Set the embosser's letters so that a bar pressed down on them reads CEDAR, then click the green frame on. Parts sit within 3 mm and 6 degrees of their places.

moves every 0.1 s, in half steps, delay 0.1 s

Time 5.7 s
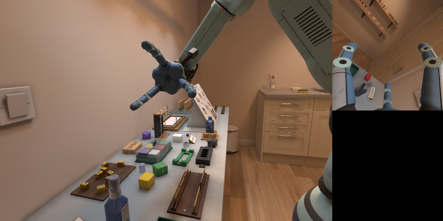C512 R493506356472507404408469525142t500418647i571541647m429541647e561447370

hold
B500498500
B502493500
B503487500
B504481500
B506475500
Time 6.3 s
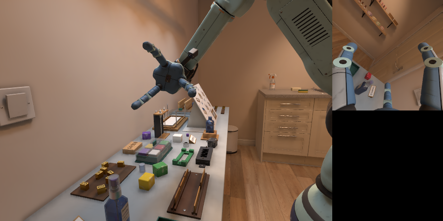C512 R494506361472507404408469524142t500418647i571541647m429541647e561447376

B507471499
B507468499
B508467500
B508466500
B508467499
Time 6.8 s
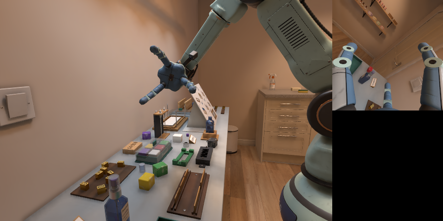C512 R497506379472507404408469525142t500418647i571541647m429541647e564447393

B507469499
B506472500
B505476500
B504481500
B503488500
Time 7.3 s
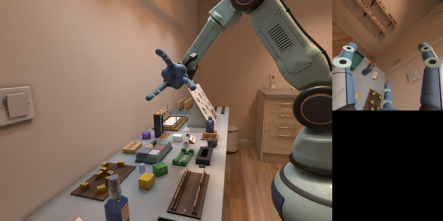C512 R499506394472507404408469525142t500418647i571541647m429541647e566447408

B502495500
hold
hold
hold
hold
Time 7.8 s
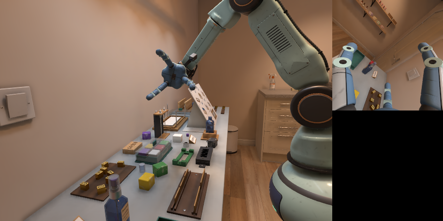C512 R499506395472507404408469525142t500418647i571541647m429541647e566447409

hold
hold
R496518498507496493500t500502500i498499500m502499500
R489540498514492485500t500512500i490494500m510494500
R479558502526490477500i490494500m510494500
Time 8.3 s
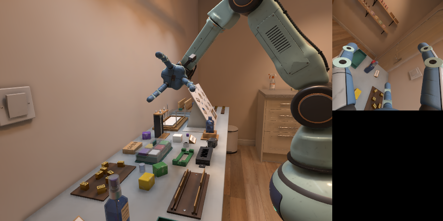C512 R498510395475514404406473521138t500422647i567539647m433539647e564448410

R470570509534486472500t500510499i491495499m509495499
R456572518545486474500t500507499i491495499m509495499
R446566527553488478500t500505500i490495500m510495500
R439550532558492489500t500505500i489494500m511494500
R434536535563496500500t500506500i489494500m511494500
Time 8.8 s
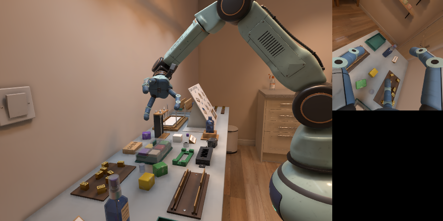C512 R486529401492556418401489502105t500436647i551530647m449530647e555454410

R430526536564500509500t500508500i490494500m510494500
R431522533563504515500t500508500i490494500m510494500
R436528527563508518500t500509500i490494500m510494500
R441538523562510520500t500509500i490494500m510494500
R444552521559510523500t500509500i490494500m510494500
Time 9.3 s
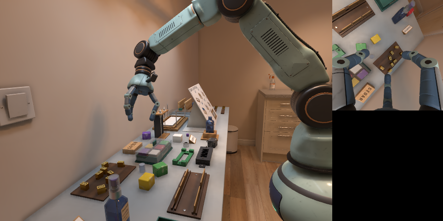C512 R467538411480591463403477497073t500449646i536521647m464521647e554451402

R446566520555510520500t500512500i491494500m509494500
R447574522548508518500t500512500i496497500m504497500
R447580522541504511500t500512500i496498500m504498500
R449582521529502497500t500502500
R450584522520500484500t500510497i483491494m517491494
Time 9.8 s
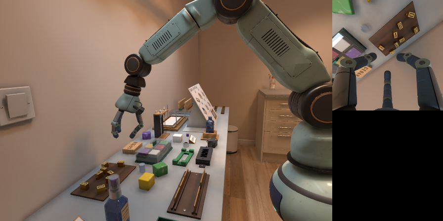C512 R452558418470595502405470491048t500465647i527515647m473515647e545457398

R454580522511500478500t500505500i499500500m501500500
R461572517504500478500t500503501
R473554514501500484500t500500501
R482540510500500493500
R493520505t500501500
